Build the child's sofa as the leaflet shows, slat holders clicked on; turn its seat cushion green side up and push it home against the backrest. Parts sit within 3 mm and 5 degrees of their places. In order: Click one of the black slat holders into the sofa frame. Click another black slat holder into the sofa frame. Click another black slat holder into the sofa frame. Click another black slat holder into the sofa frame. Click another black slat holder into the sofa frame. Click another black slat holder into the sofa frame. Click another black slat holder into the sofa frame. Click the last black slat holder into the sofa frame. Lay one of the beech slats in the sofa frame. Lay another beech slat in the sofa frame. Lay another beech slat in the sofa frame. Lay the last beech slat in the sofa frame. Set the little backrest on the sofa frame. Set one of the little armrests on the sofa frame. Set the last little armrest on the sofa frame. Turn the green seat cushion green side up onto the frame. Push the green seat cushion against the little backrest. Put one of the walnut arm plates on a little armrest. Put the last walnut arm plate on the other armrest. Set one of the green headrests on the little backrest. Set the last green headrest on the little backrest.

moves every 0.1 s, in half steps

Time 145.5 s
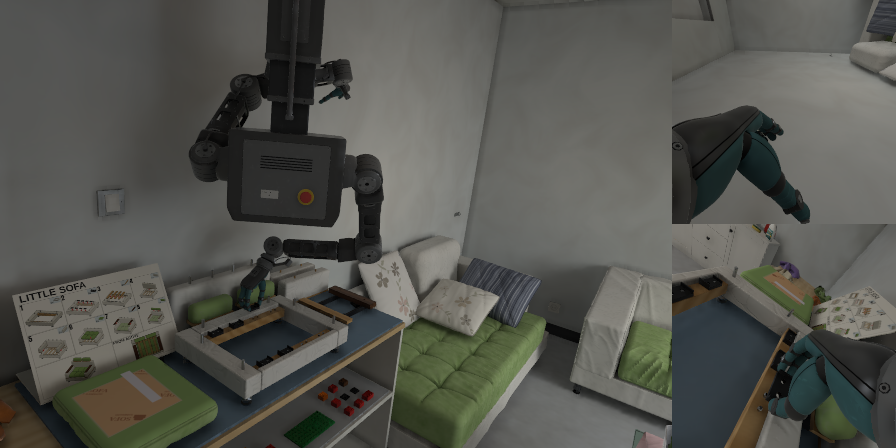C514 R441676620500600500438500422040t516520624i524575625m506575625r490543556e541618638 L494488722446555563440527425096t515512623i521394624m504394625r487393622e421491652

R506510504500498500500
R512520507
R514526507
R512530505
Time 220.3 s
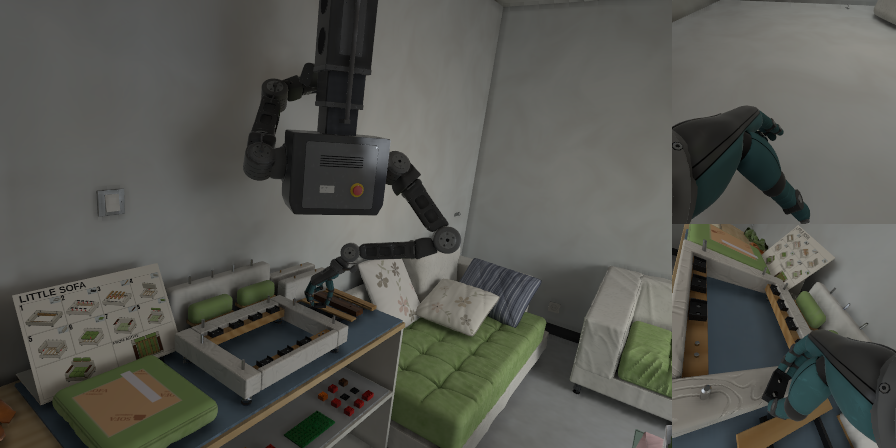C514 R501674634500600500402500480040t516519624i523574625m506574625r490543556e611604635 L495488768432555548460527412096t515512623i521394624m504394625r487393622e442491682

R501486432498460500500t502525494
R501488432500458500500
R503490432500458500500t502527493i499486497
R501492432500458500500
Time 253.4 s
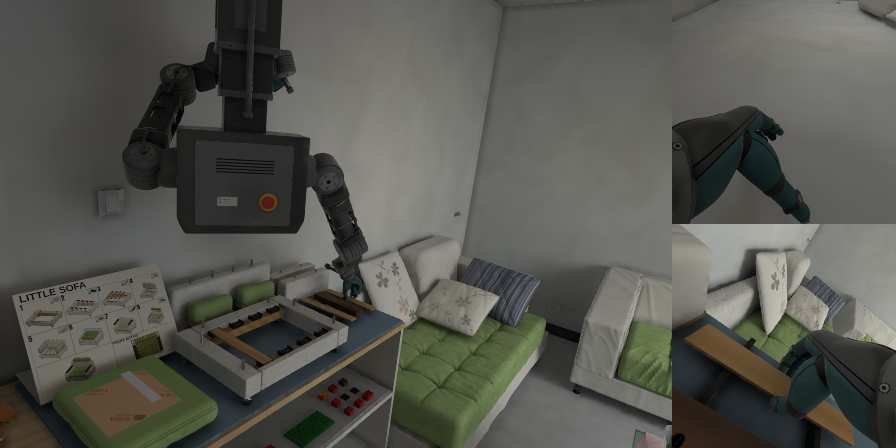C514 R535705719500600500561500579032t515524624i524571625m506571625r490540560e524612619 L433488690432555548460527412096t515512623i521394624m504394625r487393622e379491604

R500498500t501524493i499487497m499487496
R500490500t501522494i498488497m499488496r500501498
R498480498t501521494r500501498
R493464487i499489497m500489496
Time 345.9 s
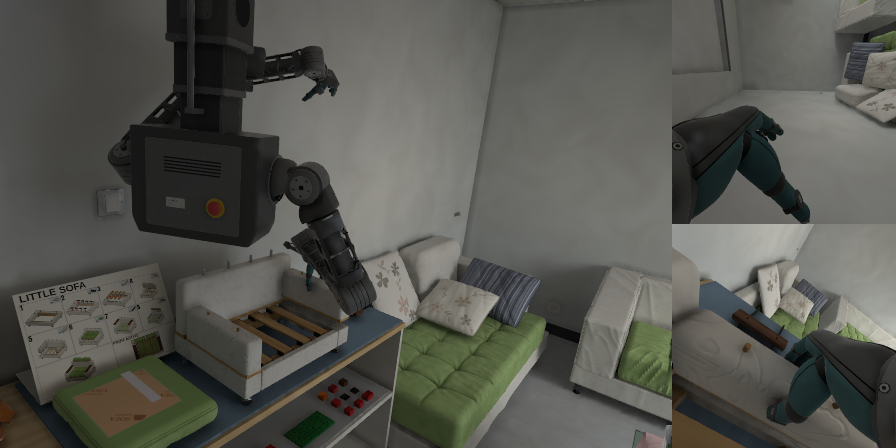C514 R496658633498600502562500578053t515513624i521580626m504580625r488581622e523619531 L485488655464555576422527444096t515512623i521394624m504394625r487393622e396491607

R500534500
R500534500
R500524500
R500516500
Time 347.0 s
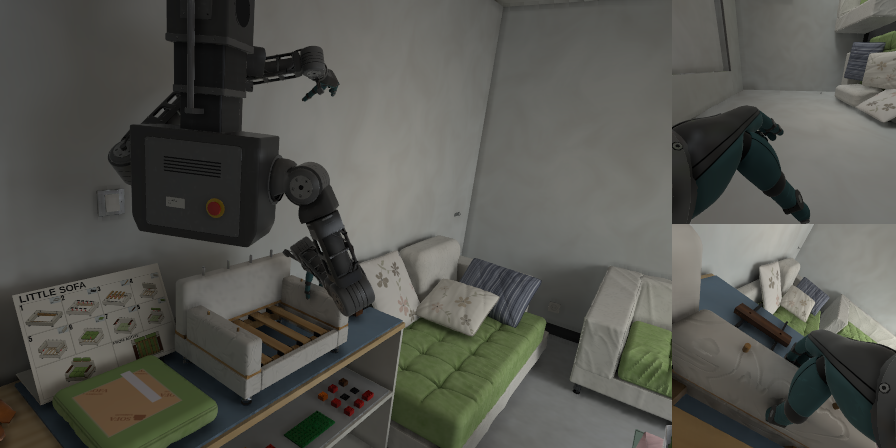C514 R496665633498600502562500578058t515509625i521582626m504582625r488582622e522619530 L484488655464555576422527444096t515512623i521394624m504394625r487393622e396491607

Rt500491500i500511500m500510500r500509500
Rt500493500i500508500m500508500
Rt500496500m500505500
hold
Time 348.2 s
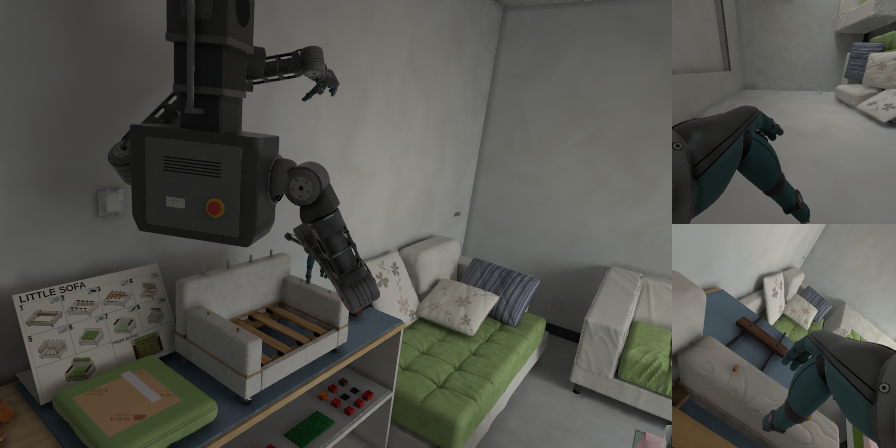C514 R496648633498600502555500583083t515498625i522596626m504595626r488596622e526617532 L484488655464555576422527444096t515512623i521394624m504394625r487393622e396491607

R500466500500468500500
R500476500500464502500
R500480500500460500500t500499500
R500484500498460500500
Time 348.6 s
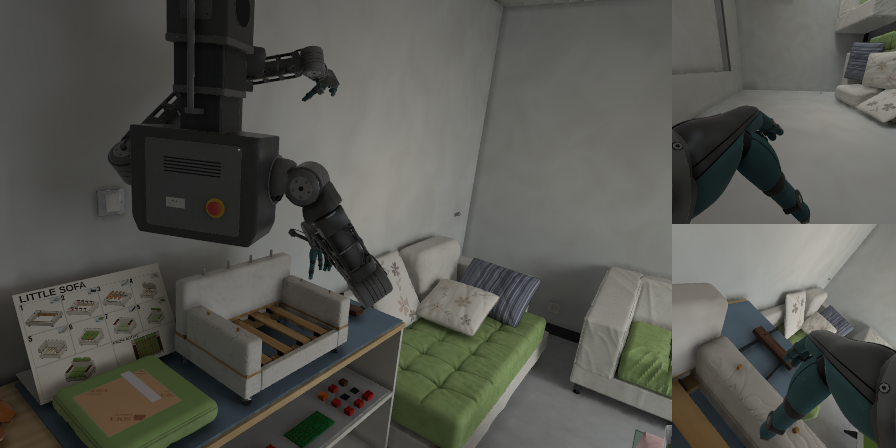C514 R496643633498600501532500595093t515493625i522601626m504600625r488601622e534612531 L484488655464555576422527444096t515512623i521394624m504394625r487393622e396491607

R498486498498462498500
R498488496496464494500
R496492494493466489500
R494496494491466485500
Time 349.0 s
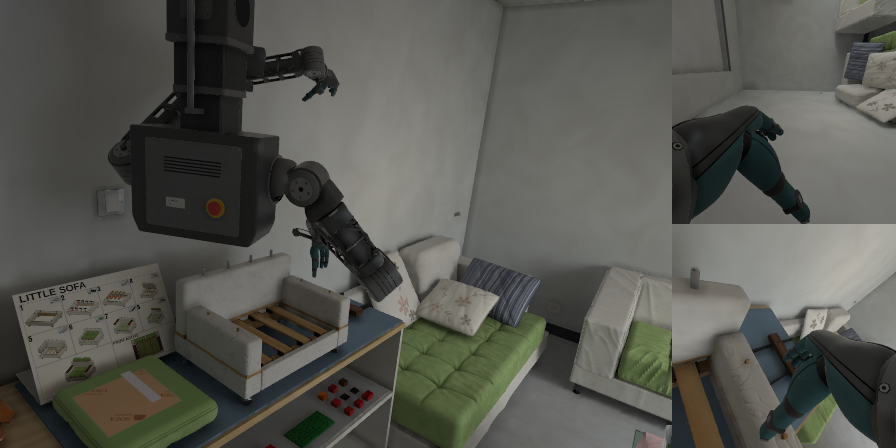C514 R496641632504600497508502600093t515493625i522601626m504600625r488601622e540607532 L485488655464555576422527444096t515512623i521394624m504394625r487393622e396491607

R493498491491466483500
R493498489491466483500
R491498489489466481500
R493498491489466481500
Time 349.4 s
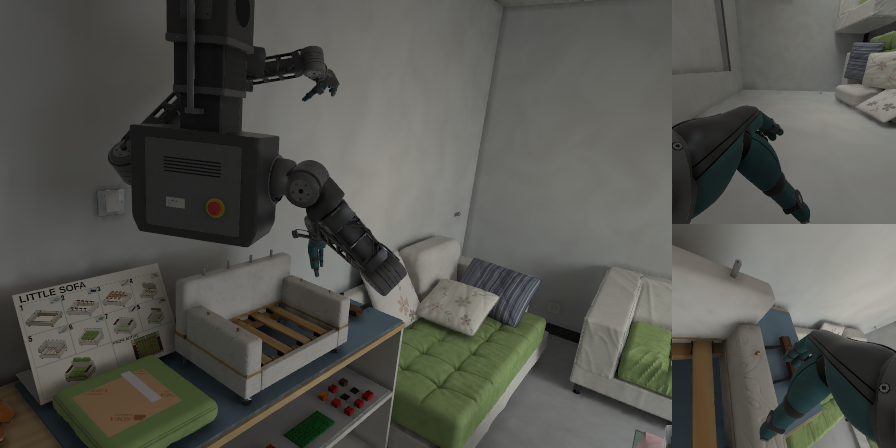C514 R495640630518598493485510598093t515493625i522601626m504600625r488601622e543604536 L485488655464555576422527444096t515512623i521394624m504394625r487393622e396491607

R491498489489466481500
R493498489489466481500
R491498489489466481500
R491498489491466481500
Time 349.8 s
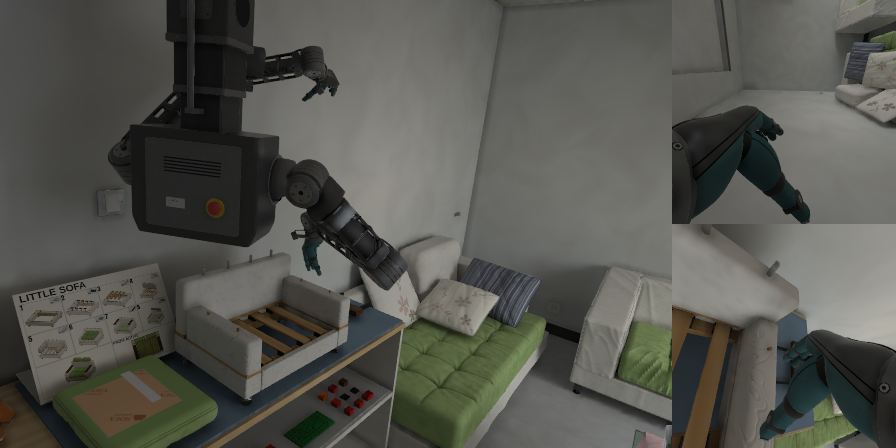C514 R494640628533594492464520591093t515493625i522601626m504600625r488601622e544602540 L484488655464555576422527444096t515512623i521394624m504394625r487393622e396491607

R491500487489466483500
R493498487489466481500
R493498489489466481500
R491498487491466481500
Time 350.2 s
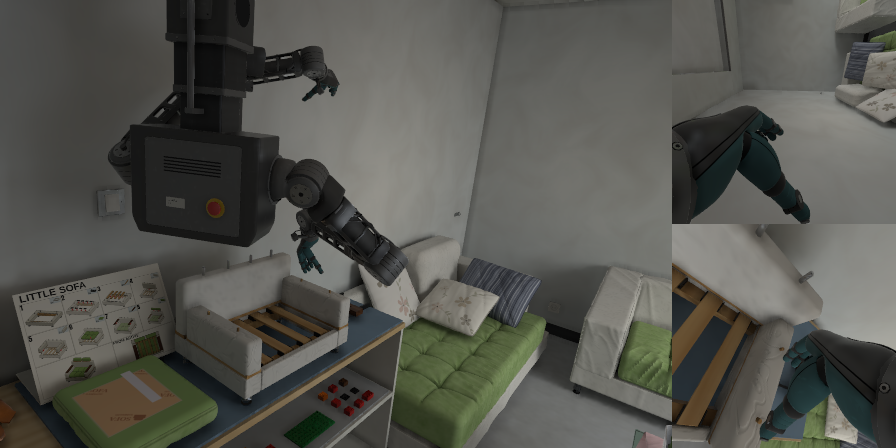C514 R492639626547588496447532579093t515493625i522601626m504600625r488601622e545600544 L484488655464555576422527444096t515512623i521394624m504394625r487393622e396491607

R491500487489466481500
R493500487489466481500
R493500487489466481500
R493498487491466483500
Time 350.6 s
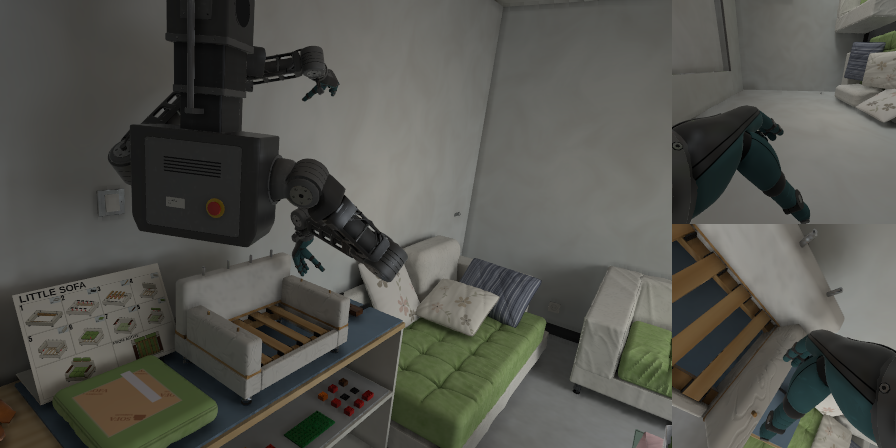C514 R491639623558581502435545562093t515493625i522601626m504600625r488601622e545599548 L485488655464555576422527444096t515512623i521394624m504394625r487393622e396491607

R493498487489466481500
R493498487489466481500
R493500487489466481500
R493500485491466481500
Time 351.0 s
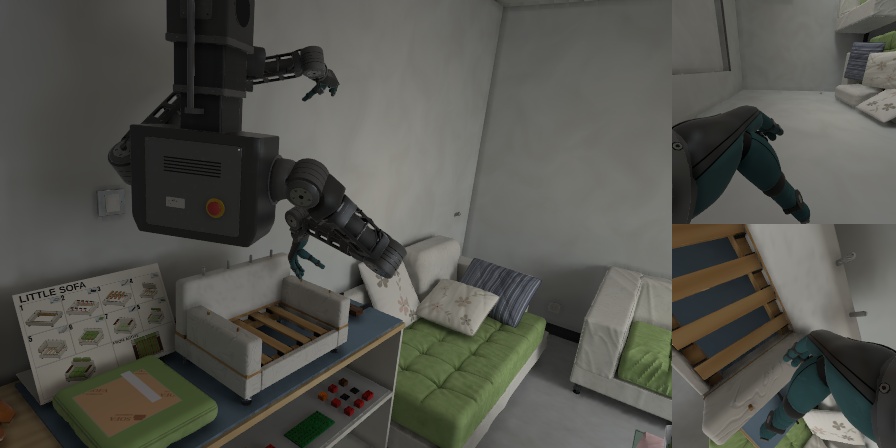C514 R490639621567573512430557542093t515493625i522601626m504600625r488601622e545598552 L484488655464555576422527444096t515512623i521394624m504394625r487393622e396491607

R493500485489466481500
R493500485489466481500
R495500488489466481500
R495498488491466481500
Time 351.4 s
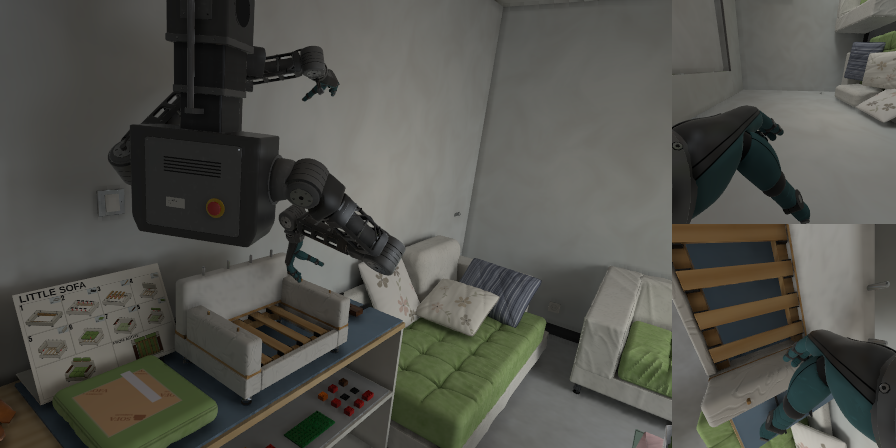C514 R489638619572565524431569521093t515493625i522601626m504600625r488601622e544597555 L485488655464555576422527444096t515512623i521394624m504394625r487393622e396491607

R495498486489466481500
R495500486489466481500
R495500486489466481500
R495500486491466481500
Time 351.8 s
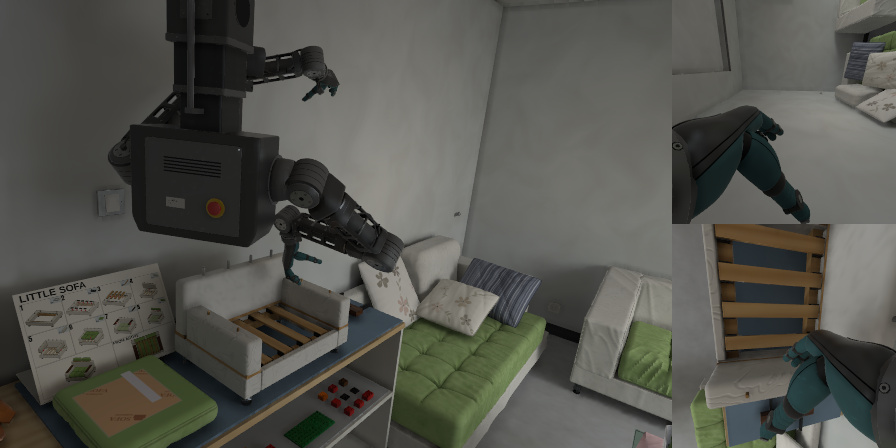C514 R488638616573557537438579500093t515493625i522601626m504600625r488601622e544596558 L484488655464555576422527444096t515512623i521394624m504394625r487393622e396491607

R495500486491470483500
R497500488491472485500
R497498492493478487500
R498498494495484492500
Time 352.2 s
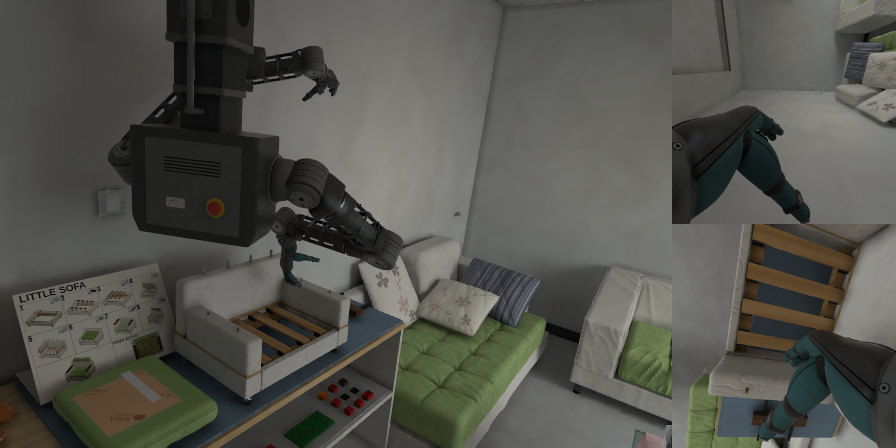C514 R488638615571553547447584486093t515493625i522601626m504600625r488601622e544595559 L485488655464555576422527444096t515512623i521394624m504394625r487393622e396491607

R498500498498492496500
R500500498
hold
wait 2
B499501500
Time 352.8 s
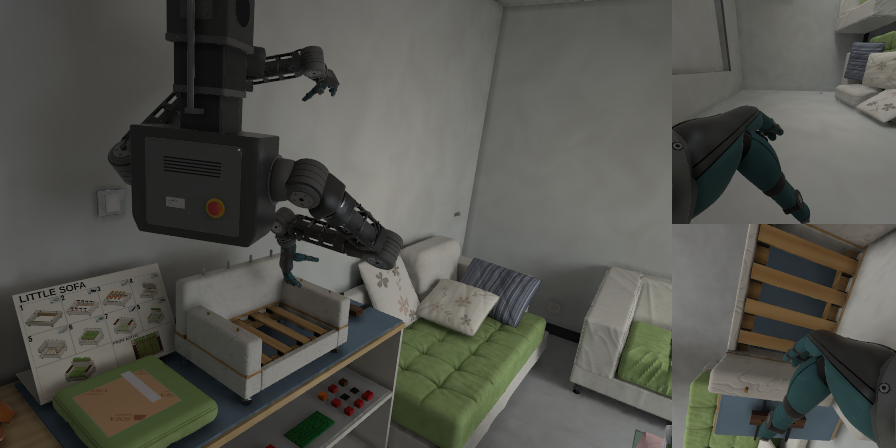C514 R488637614570552549449585483093t515493625i522601626m504600625r488601622e544595560 L484488655464555576422527444096t515512623i521394624m504394625r487393622e396491607

B495503501
B489505502
B483508502
B477512503
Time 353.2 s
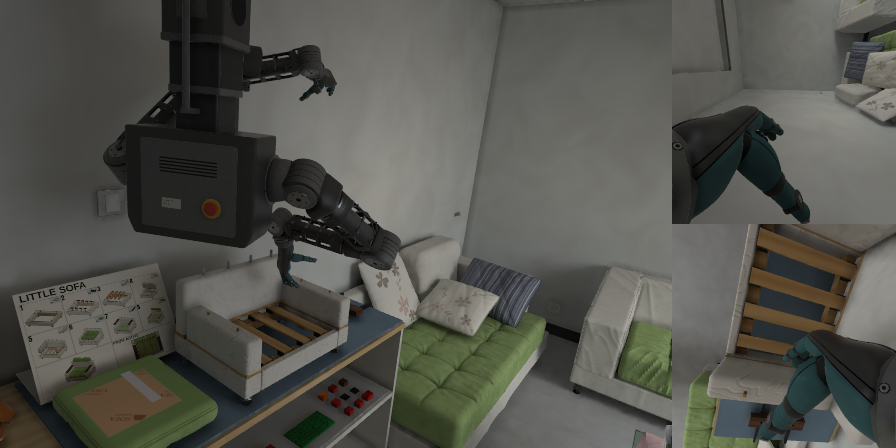C514 R485637611570552549449585483093t515493625i522601626m504600625r488601622e541595557 L482488652464555575422527443096t515512623i521394624m504394625r487393622e393491603

B470516503
B464518504
B459521505
B455524506
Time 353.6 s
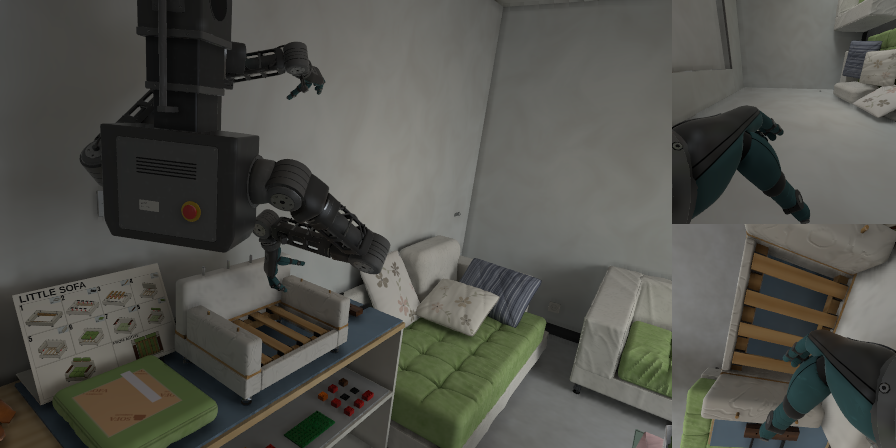C514 R474637600570552550449585483093t515493625i522601626m504600625r488601622e531595546 L471488641463555575423527442096t515512623i521394624m504394625r487393622e382491591

B450526506
B446528506
B442531507
B439533508
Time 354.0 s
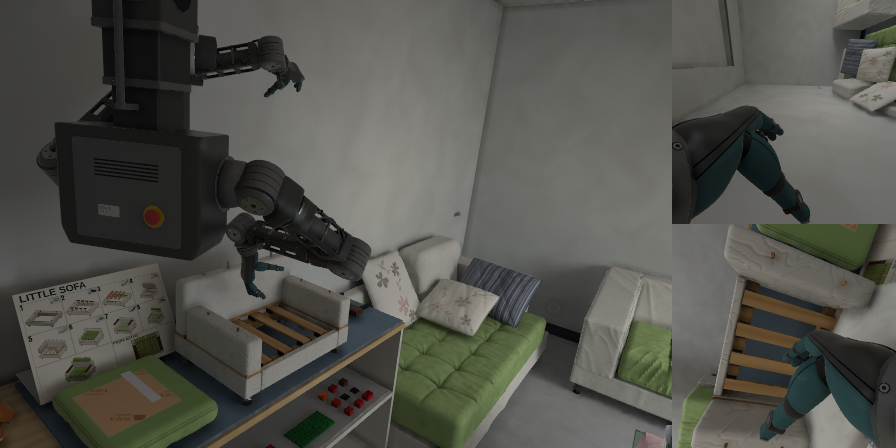C514 R458637582569552551450585482093t515493625i522601626m504600625r488601622e516595530 L453488623462555574424527441096t515512623i521394624m504394625r487393622e366491572

B437534508
B435536508
B433538508
B432539509
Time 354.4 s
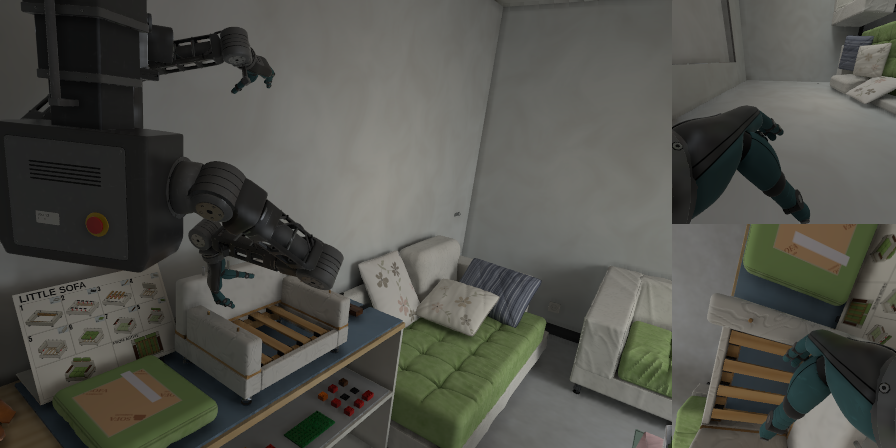C514 R440637564568552552450585481093t515493625i522601626m504600625r488601622e496595509 L435488604460555574425527440096t515512623i521394624m504394625r487393622e346491548

B431539509
B432539509
B432540508
B434540508
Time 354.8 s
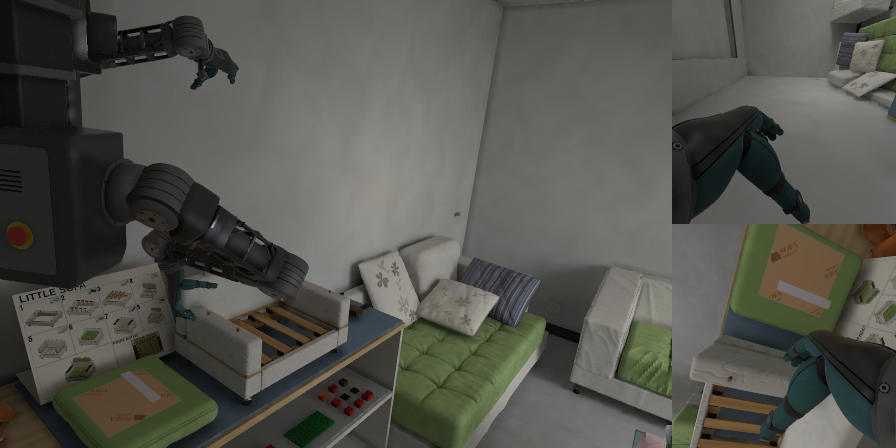C514 R415637537566552554451584479093t515493625i522601626m504600625r488601622e476595487 L409488577458555572427527438096t515512623i521394624m504394625r487393622e324491522

B435540508
B438539508
B440537508
B443535507
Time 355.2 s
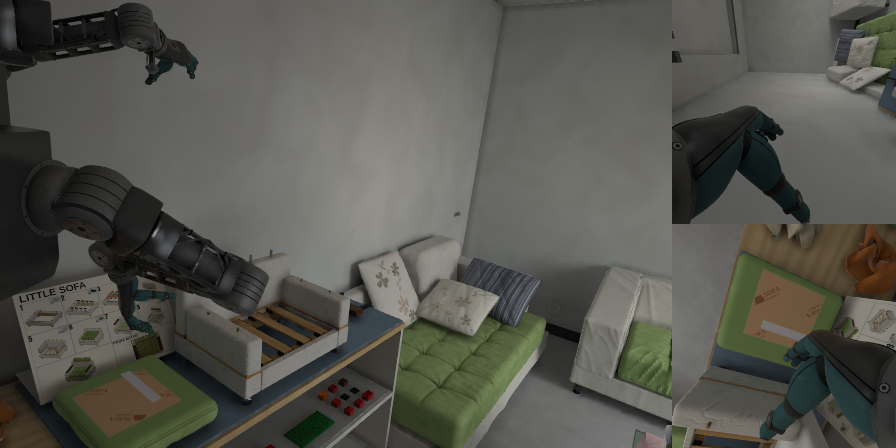C514 R394638515565552556451584478093t515493625i522601626m504600625r488601622e456595467 L387488555457555572428527436096t515512623i521394624m504394625r487393622e304491498

B447534507
R500500502 B452532506
B456529506
B460526505
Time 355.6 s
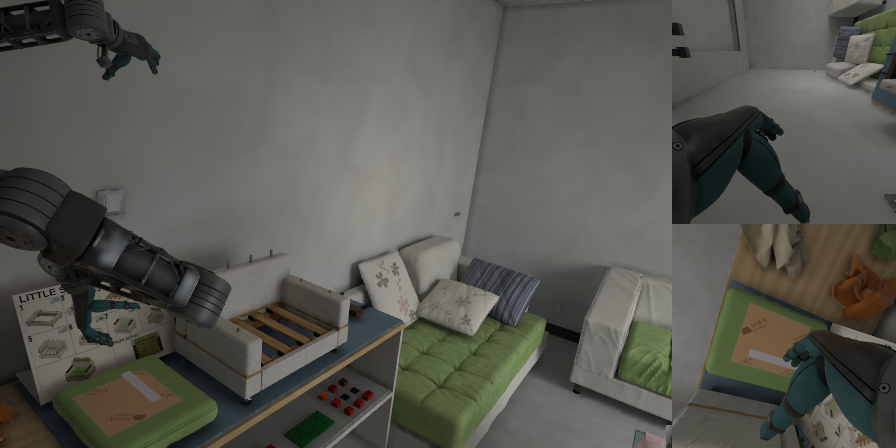C514 R378638497564552557452584477093t515493625i522601626m504600625r488601622e440595450 L370488538456555571429527435096t515512623i521394624m504394625r487393622e287491479

B465523505
B471520504
B476516503
B481512502
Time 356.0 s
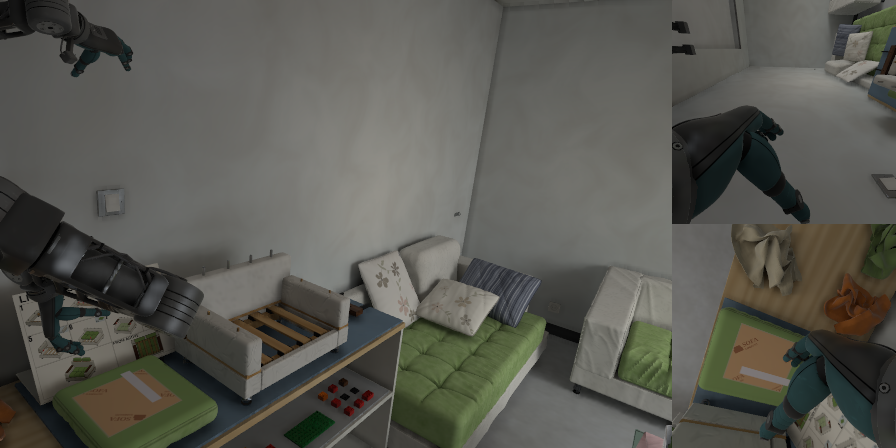C514 R367638487563552557452584477093t515493625i522601626m504600625r488601622e430595440 L359488526455555570430527434096t515512623i521394624m504394625r487393622e277491467

B487509502
B493505501
hold
hold
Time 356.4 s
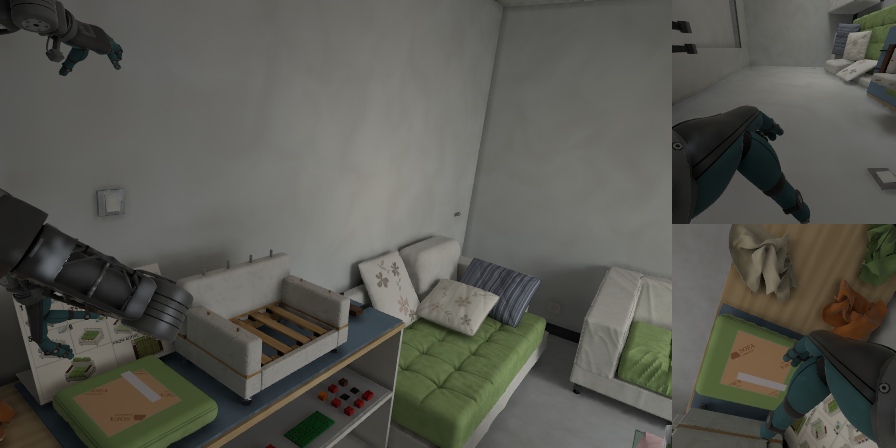C514 R364638483563552558452585477093t515493625i522601626m504600625r488601622e428595437 L356488523454555570430527434096t515512623i521394624m504394625r487393622e274491463

hold
hold
hold
hold
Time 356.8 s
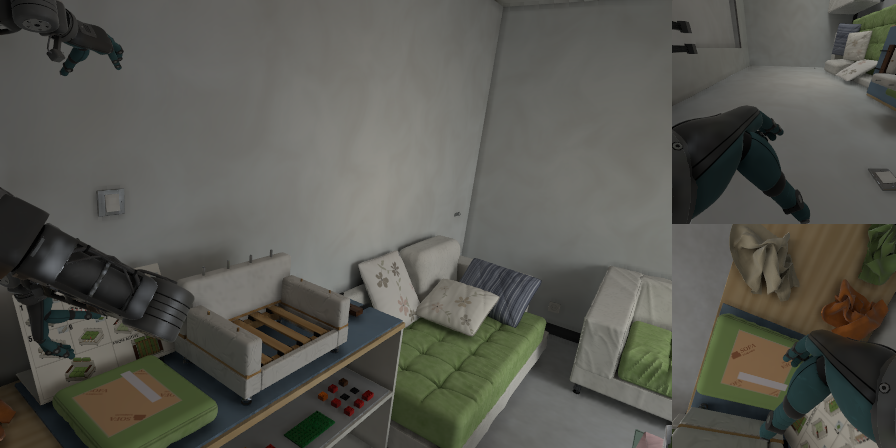C514 R365637483563552558452585477093t515493625i522601626m504600625r488601622e428595437 L356488523454555570430527434096t515512623i521394624m504394625r487393622e274491463

hold
R500514496500498498500
R499530492498494498500
R497556486496490494500
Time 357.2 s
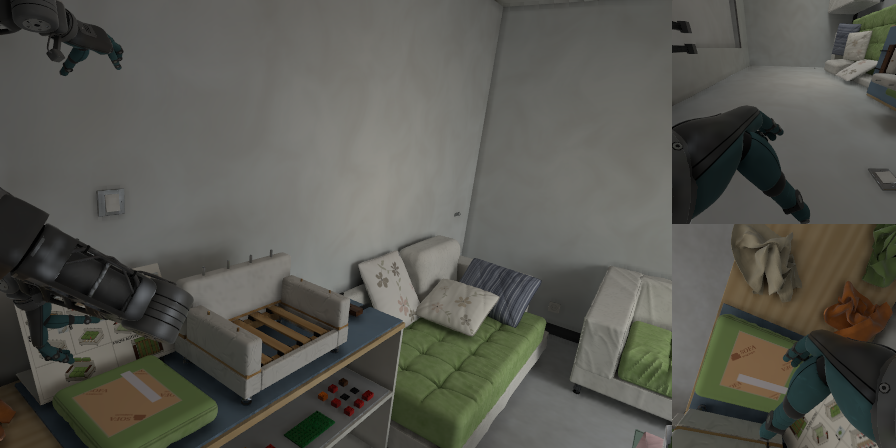C514 R364641482562552559453585475093t515493625i522601626m504600625r488601622e428595436 L356488523454555570430527434096t515512623i521394624m504394625r487393622e274491463

R495576482497486492500
R493596478497484492500
R496604476497482492500
R496608476497482490500
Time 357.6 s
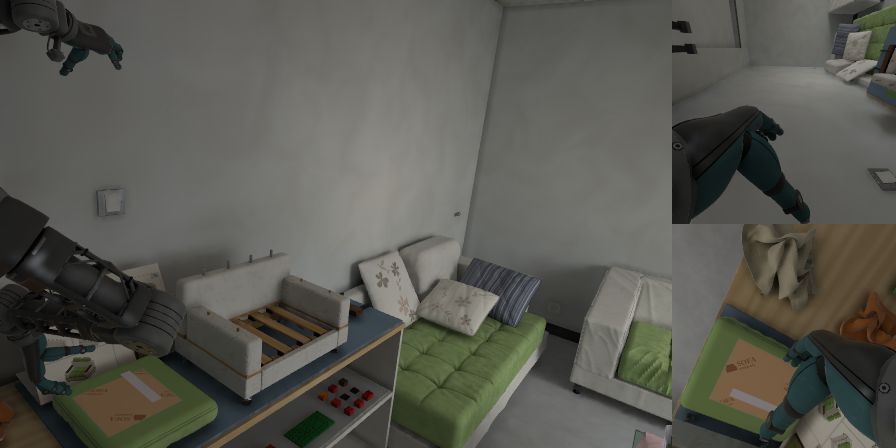C514 R363661478559549564463587468093t515493625i522601626m504600625r488601622e425600433 L356488523454555570430527434096t515512623i521394624m504394625r487393622e274491463

R496606476497482490500
R493602480496486494500
R497594486496488496500
R499582492
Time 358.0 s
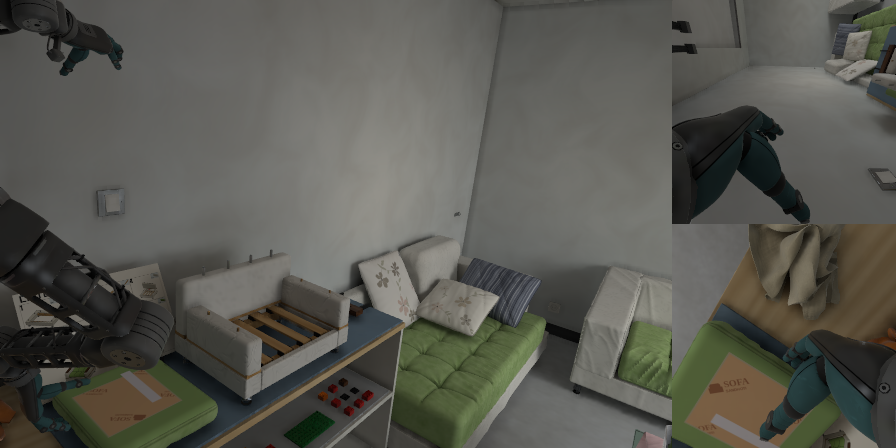C514 R362681475555547569471588463093t515493625i522601626m504600625r488601622e421605431 L356488523454555570430527434096t515512623i521394624m504394625r487393622e274491463

R500568496
R500548498500500500500
R500532500
hold
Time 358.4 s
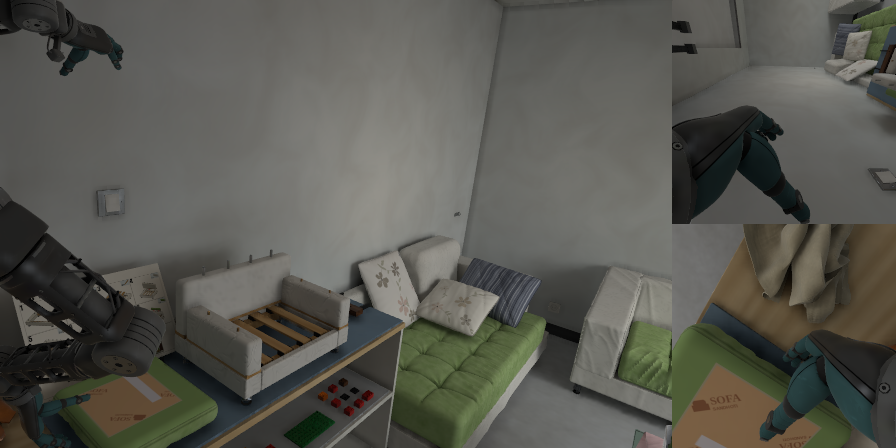C514 R362690475555547569471588463093t515493625i522601626m504600625r488601622e417608430 L356488523454555570430527434096t515512623i521394624m504394625r487393622e274491463

R502506500
hold
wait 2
R500504500
R502510502
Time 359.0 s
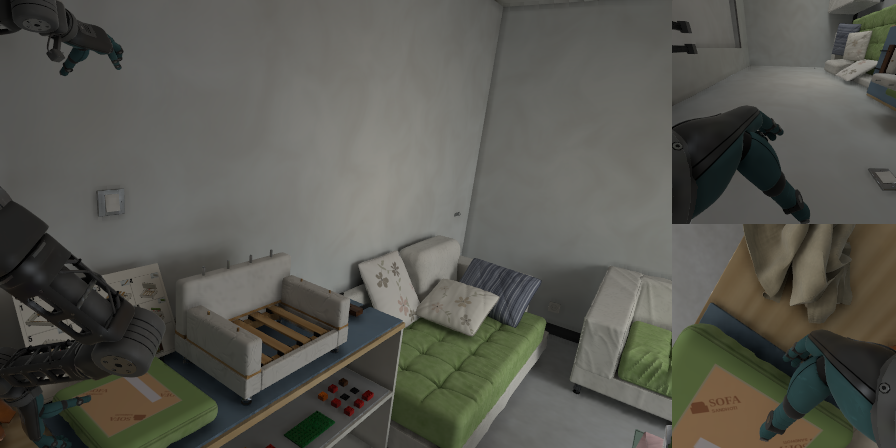C514 R362690475555547569471588463093t515493625i522601626m504600625r488601622e417608430 L356488523454555570430527434096t515512623i521394624m504394625r487393622e274491463

R504518504
R505524508
R509526513
R513526519
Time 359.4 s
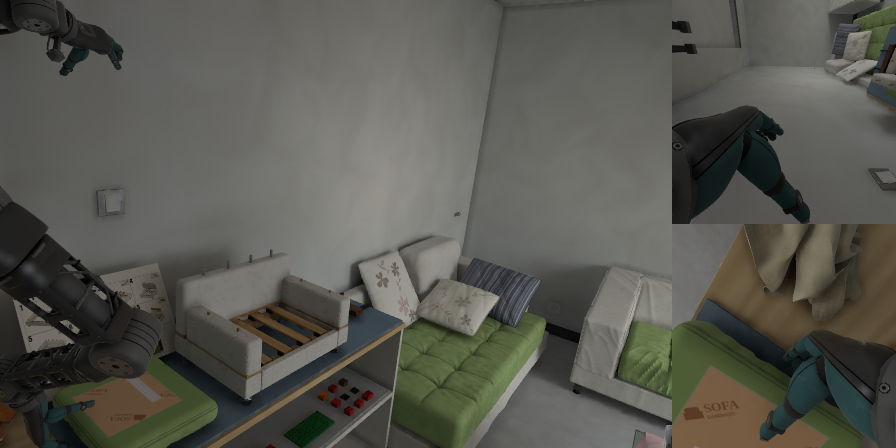C514 R364695477555547569471588463093t515493625i522601626m504600625r488601622e416609430 L356488523454555570430527434096t515512623i521394624m504394625r487393622e274491463

R518520523
R522512528
R528506532
R528502536
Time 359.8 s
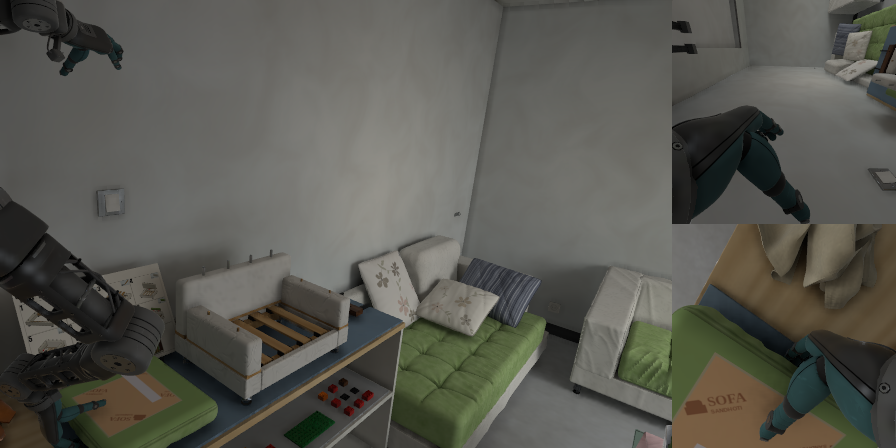C514 R369698483555547569471588463093t515493625i522601626m504600625r488601622e416608431 L356488523454555570430527434096t515512623i521394624m504394625r487393622e274491463

R530500536
R528500536
R533498540502498500500i499497500r500499500
R535498542
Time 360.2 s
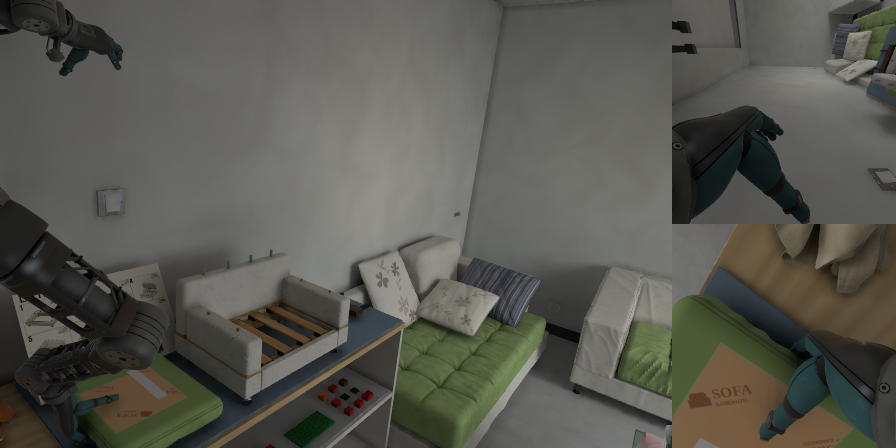C514 R374698489554547569471588463094t515493625i521603625m504601625r488602621e418606433 L356488523454555570430527434096t515512623i521394624m504394625r487393622e274491463

R535498542i499496501
R530498538r500498500
R528498536i500495502
R526498530i500494501
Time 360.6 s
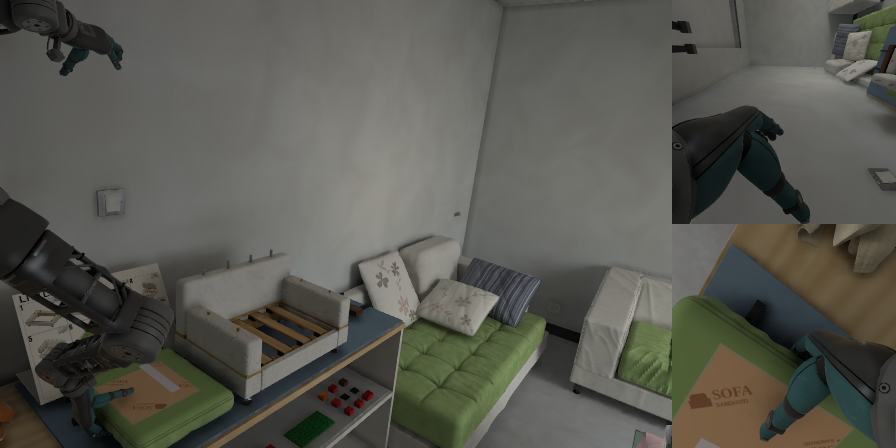C514 R379698496554547569471588463093t515493625i521602625m504601625r488601621e419604434 L356488523454555570430527434096t515512623i521394624m504394625r487393622e274491463

R517498519
R511500513i500495501
R506498506504500496500
R502494502511500491500
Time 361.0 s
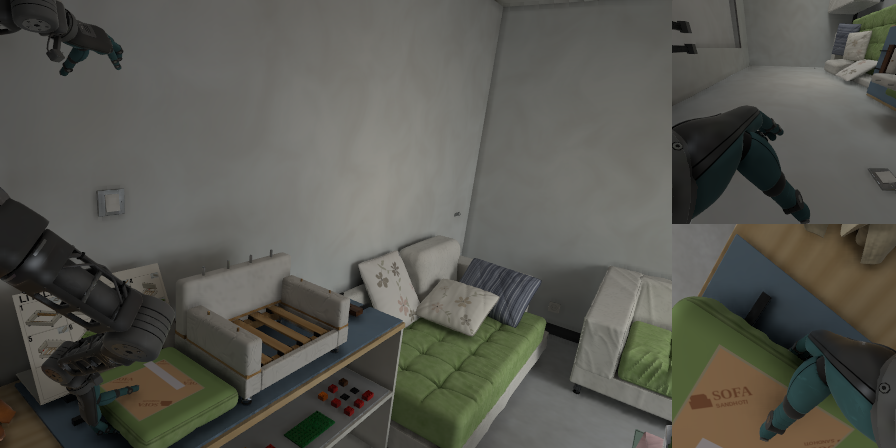C514 R381697498555545570472589465093t515493625i521601625m504601625r488601621e420604435 L356488523454555570430527434096t515512623i521394624m504394625r487393622e274491463

R496492496519500485500e488508501
R494490494523500482500
R494488496525500480500i500496501r500501500
R496486496525500480500
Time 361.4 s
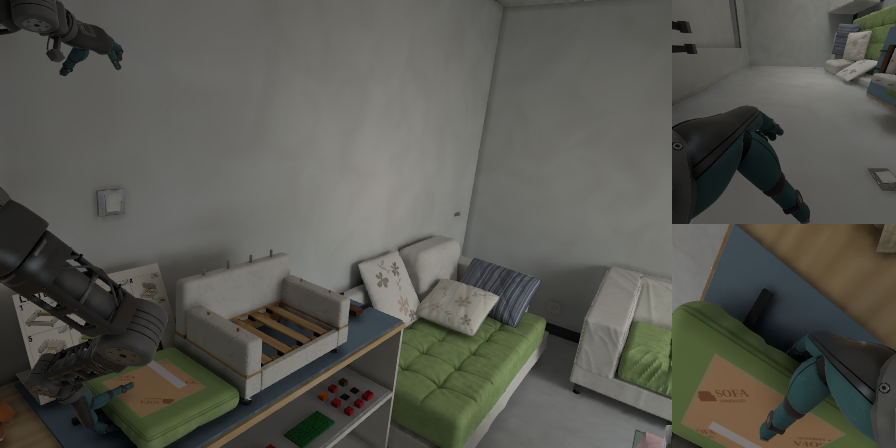C514 R380695497560527576483596479093t515493625i521601625m504601625r488601621e417606435 L356488523454555570430527434096t515512623i521394624m504394625r487393622e274491463

R498488496521500481500
R500492498517500485500
R502496500
Ri501495502
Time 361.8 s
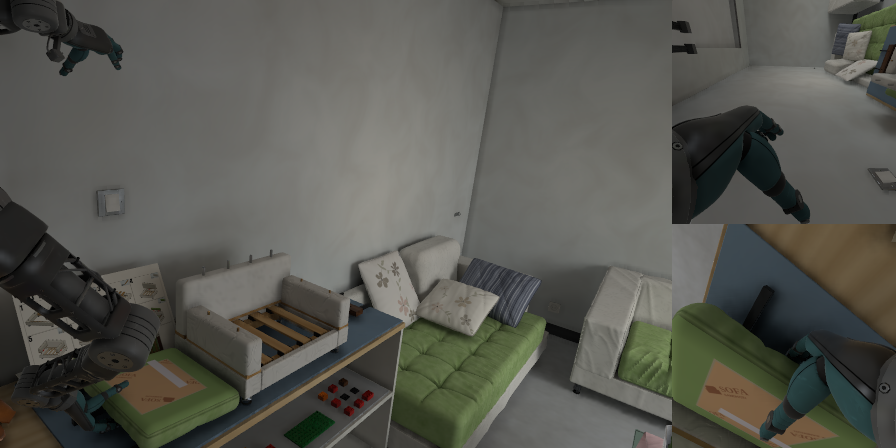C514 R379693496561515578491599489093t515493625i521601625m504601625r488601621e414608434 L356488523454555570430527434096t515512623i521394624m504394625r487393622e274491463

hold
hold
Ri500494501
R508498507502500498500
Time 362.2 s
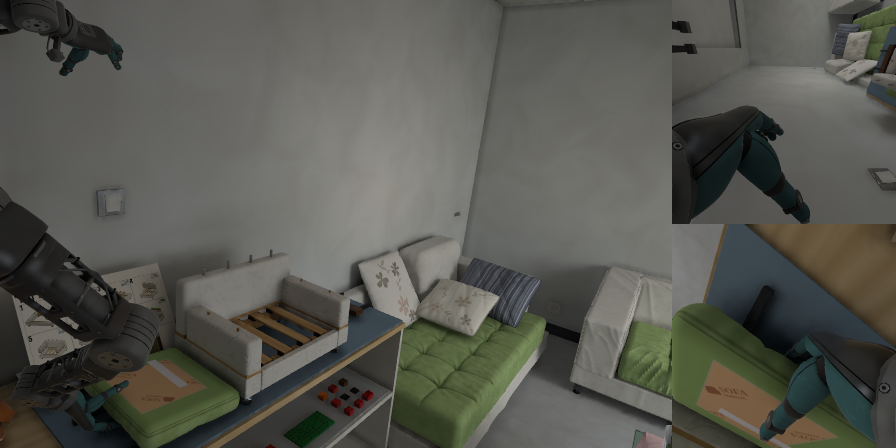C514 R379693497561514578491599489092t515493625i521600626m504601625r488601621e414608434 L356488523454555570430527434096t515512623i521394624m504394625r487393622e274491463

R511498513506500496500
R515498517507500492500
R517498521509500493500
R517498521506500494500
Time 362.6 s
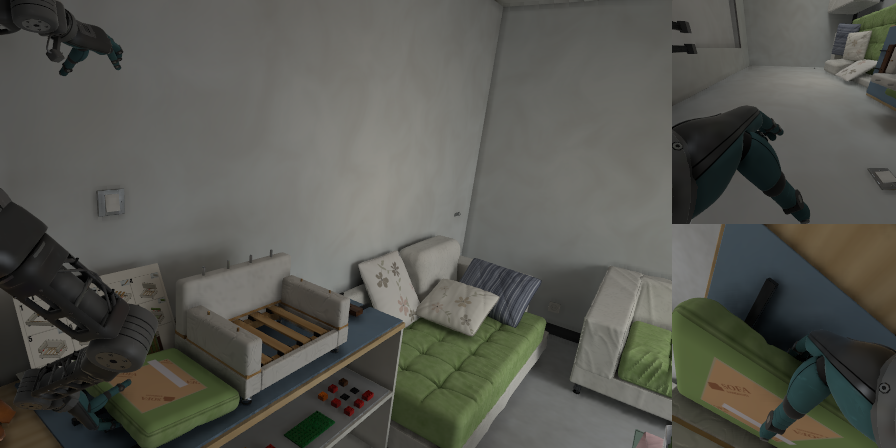C514 R381693499562509578494600493093t515493625i521601625m504601625r488601621e413609434 L356488523454555570430527434096t515512623i521394624m504394625r487393622e274491463

R513496515504500496500
hold
Ri501495501
R506498506t500511500i500498500m500488500r500487500
Ri500499500
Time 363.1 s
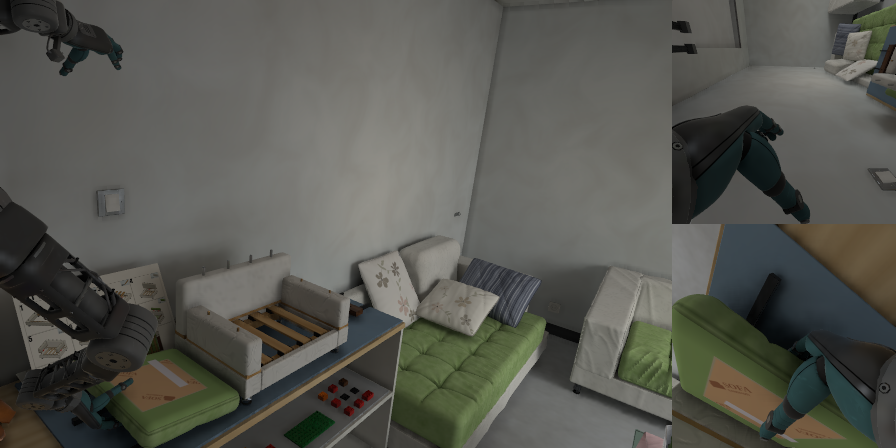C514 R382693499562507578495600494089t515495625i521599625m504599625r488599621e412609434 L356488523454555570430527434096t515512623i521394624m504394625r487393622e274491463

Ri500501500m500488500r500488500
Rt500508499m501504500r500503500
Rt500510499i500501500
Rt500511500
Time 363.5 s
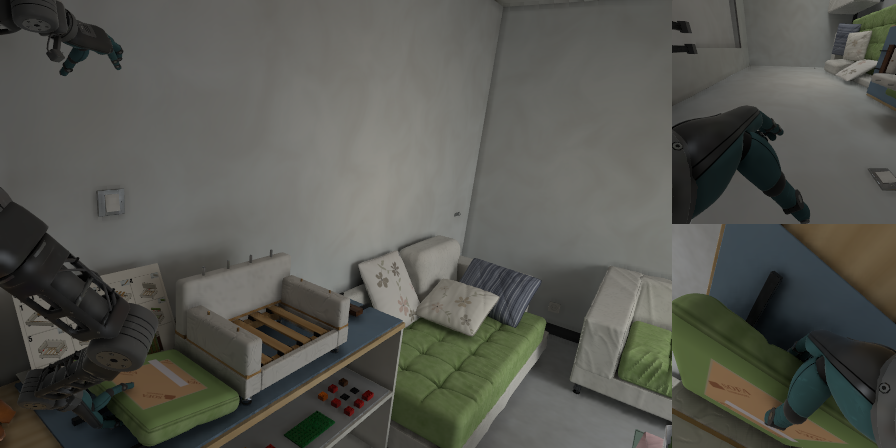C514 R382693500562507578495600494075t515508624i521600625m504597625r487596621e412609435 L356488523454555570430527434096t515512623i521394624m504394625r487393622e274491463

Rt500502500i500496501m500494500r500498500
Rt501512499i499488502m500489500r500496501
Rt502526495i499479502m500485499r500494501
Rt503536491i499476501m500484499r500493501
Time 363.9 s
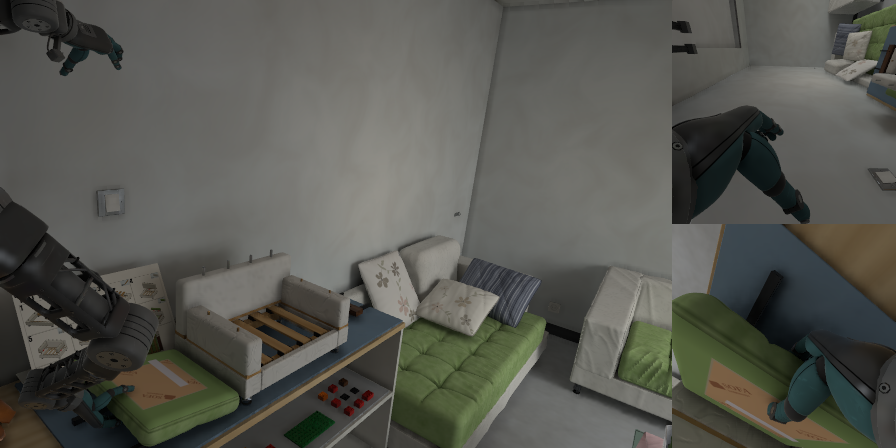C514 R383693500562507578496600494062t515516624i521593627m504593625r487594622e412609435 L356488523454555570430527434096t515512623i521394624m504394625r487393622e274491463

hold
Rt503538488i500475498m500480498
Rt503538487i500475498m500479497
Rt503539487
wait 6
R498500500
hold
hold
R496494496
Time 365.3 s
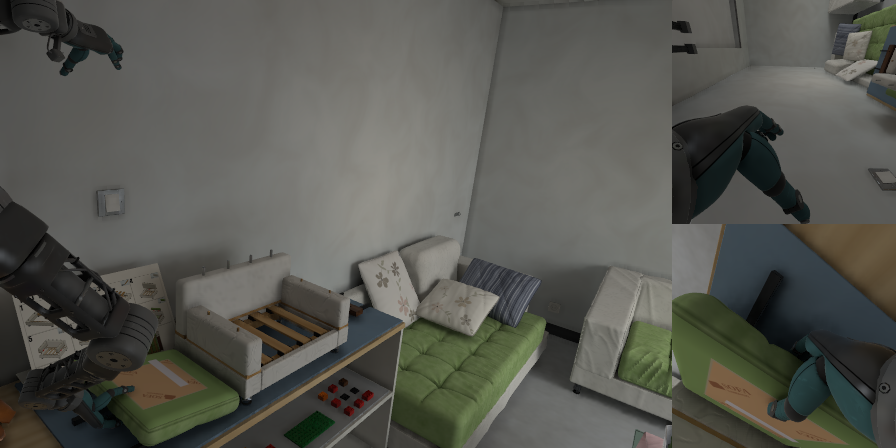C514 R383693500562507578496600494060t516516624i521591626m504592625r487592622e412609435 L356488523454555570430527434096t515512623i521394624m504394625r487393622e274491463

R493490489
R489478479
R486468471
R484452467500500500500
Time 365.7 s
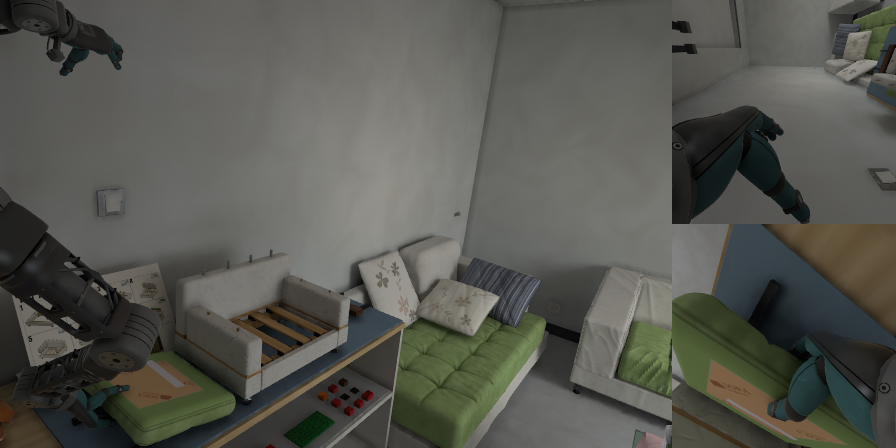C514 R380689496562509578495600493060t516517625i521592626m504592625r487592622e414608433 L356488523454555570430527434096t515512623i521394624m504394625r487393622e274491463

R484436467500502502500
R482422469496502504500
R482418471491504507500
R480414477485504513500t500539487m501480498
